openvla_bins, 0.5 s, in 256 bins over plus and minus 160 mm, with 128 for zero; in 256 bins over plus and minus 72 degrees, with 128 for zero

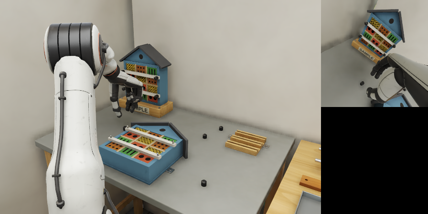R -149 12 1158, 1 92 39, 57 -33 76, 43, tips 22 32 176, 33 97 178, 9 97 178, -14 58 93, -30 55 84. Base. Camera 1384, -2 -92 -39

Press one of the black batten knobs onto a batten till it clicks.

123 159 152 128 128 128 76 127 127 129 128 131 129 128 131 129 128 127 130 128 128 130 128 128 128
